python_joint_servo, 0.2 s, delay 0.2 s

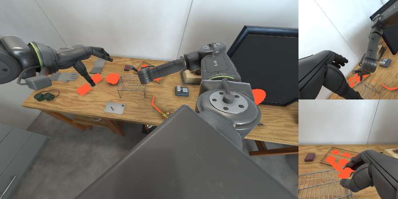R joints 72 64 -100 116 21 -80 156, 532 -331 979, 55 15 -82, 25 -97 0, 12, tips 12 27 104, 20 52 105, 5 52 105, -9 35 47, -18 35 43. L joints 113 33 -96 118 103 -29 16, 402 -89 1248, -1 -38 -93, -29 89 -36, 81, tips 13 10 103, 18 -89 104, 3 -90 105, -11 -90 102, -24 -88 86. Torso joints 816. Base. Head -40 57. Camera 107 -46 1473, 41 -35 -84, -64 -77 0
right.servo_j([1.262, 1.120, -1.740, 2.022, 0.367, -1.398, 2.729])
right.gripper.move(0.012)
right.move_thumb(0.012, 0.027, 0.104)
right.move_index(0.020, 0.052, 0.105)
right.move_middle(0.005, 0.052, 0.105)
right.move_ring(-0.009, 0.035, 0.047)
right.move_little(-0.018, 0.035, 0.043)
left.servo_j([1.974, 0.580, -1.676, 2.053, 1.803, -0.505, 0.281])
left.gripper.move(0.081)
left.move_thumb(0.013, 0.010, 0.103)
left.move_index(0.018, -0.089, 0.104)
left.move_middle(0.003, -0.090, 0.105)
left.move_ring(-0.011, -0.090, 0.102)
left.move_little(-0.024, -0.088, 0.086)
torso.move(0.816)
base.move(0.000, 0.000, 0.000)
head.move(-0.699, 1.001)

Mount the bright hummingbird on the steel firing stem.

right.servo_j([1.287, 1.303, -1.712, 1.937, 0.456, -1.356, 2.725])
right.gripper.move(0.000)
right.move_thumb(0.013, 0.036, 0.101)
right.move_index(0.019, 0.047, 0.104)
right.move_middle(0.005, 0.048, 0.104)
left.servo_j([1.973, 0.580, -1.677, 2.053, 1.801, -0.504, 0.282])
